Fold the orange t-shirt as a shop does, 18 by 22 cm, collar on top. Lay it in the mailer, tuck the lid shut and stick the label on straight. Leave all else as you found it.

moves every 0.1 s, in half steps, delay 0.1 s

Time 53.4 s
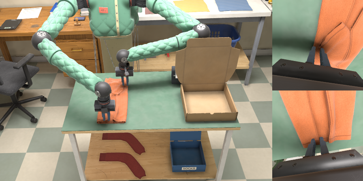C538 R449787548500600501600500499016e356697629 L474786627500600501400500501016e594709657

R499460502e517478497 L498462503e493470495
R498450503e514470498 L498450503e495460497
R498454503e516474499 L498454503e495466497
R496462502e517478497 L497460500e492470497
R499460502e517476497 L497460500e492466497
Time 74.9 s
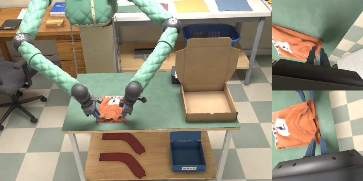C538 R438781548532594513499514401021e329697625 L472781548467594513499513401020e548693649

R496500512499500502536 L499500512
R496502512499500502500 L498502510500502497500
R499504509 L499506509
R498506506 L498508506
R498510503 L499510504
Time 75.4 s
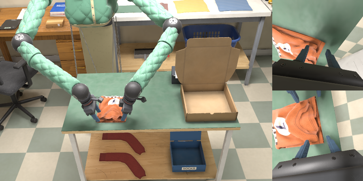C538 R438783550531594513499514401057e328698625 L472783550469594513499514401056e548693650

R498512503 L499512502
R498514503 L499514502
R498516503499500502500 L498516503
R499514502 L498514503
R499512502 L498512503
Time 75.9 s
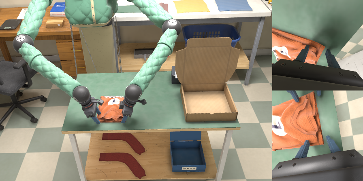C538 R438788550531594512499513401057e330700626 L472788550469594513499514401056e547696649

R499508502 L499510502
R498506503 L499506502
hold
hold
R498502506503500500484 L498500506501500498486
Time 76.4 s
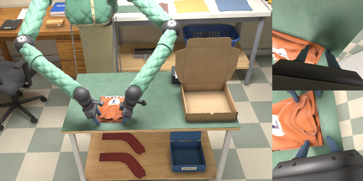C538 R437789550531594512499513401057e330701626 L472789550469594513499513401056e547697649

R500502510 L499500509
R498502513 L499500512
R500502514500500500500 L499498512502500501497
R499500512 L498498510
hold
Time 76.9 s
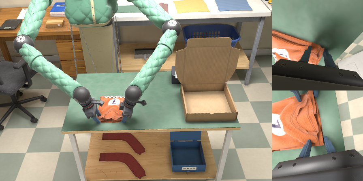C538 R437789551531594512499513401042e329701626 L472789551469594514499514401040e548697650

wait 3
L498498503500500500503
hold
hold
R500500507502500501490 L500498507501500498490
R500498510502500501490 L499498509501500498490
R501498513501500498490 L498498510500500500490
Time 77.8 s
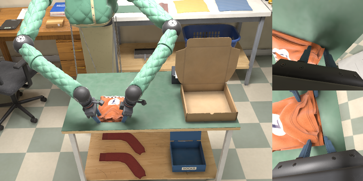C538 R437789552530595512499513401039e329701626 L472790552469594514499514401030e548696650

R499498512501500498494 L498496510
R497498508
hold
hold
hold
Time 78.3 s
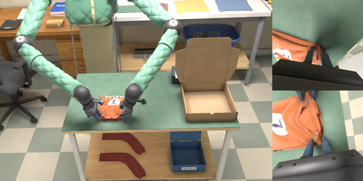C538 R438789554531594513499514401026e328701627 L472789553469594514499514401025e549697651

hold
L499498502500500500503
hold
hold
L498496503498500499497
hold
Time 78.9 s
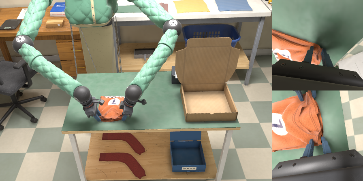C538 R438789554531594513499514401026e328701627 L472789553469594514499514401028e549697651

hold
R499496504500500500490 L499496504500500500490
R498496506 L498496506
R497496508 L499498509
R499498509498500499497 L499498509
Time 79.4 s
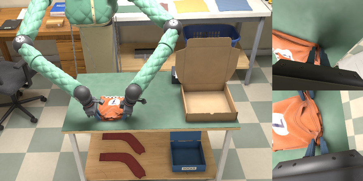C538 R437789554531594513499514401017e327701627 L472789554469594514499514401016e550696652

hold
hold
hold
R499498504499500502485 L498498503500500500492
L497498505501500498492
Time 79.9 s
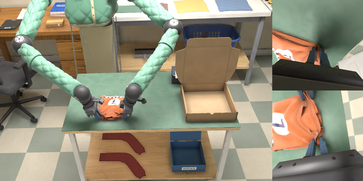C538 R438789555531594512499513401007e326701627 L472789554469594514499514401016e550696652

L498498506501500498492
R498500503 L499498504500500500495
R498500506 L499500504500500500495
L499500504
hold
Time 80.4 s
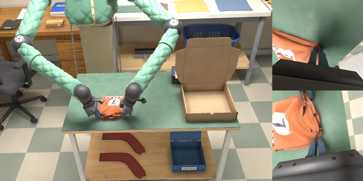C538 R438789555531594512499513401007e326701627 L472789555469594514499515401009e550696652

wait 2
R498492506502500501500 L499492504
R498484506503500500500 L498484506
R498476506503500500500 L500476507501500498500
R499468509504500501500e515490496 L499468509
R498456513506500499500e513484492 L498458513504498498500
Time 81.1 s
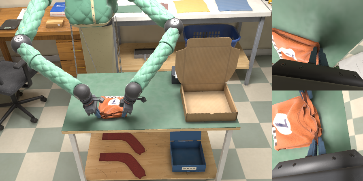C538 R438786556531594514499515401007e325699626 L472786556469594515499515401008e552694653

R499450516506500499500 L499452516506498499500
R496450519507500500500 L497448518506500499500
R498450520507500500500 L499450519506500499500
R499450519506500499500 L498452520507500500500
R500452522506500499500 L498454523507500500500
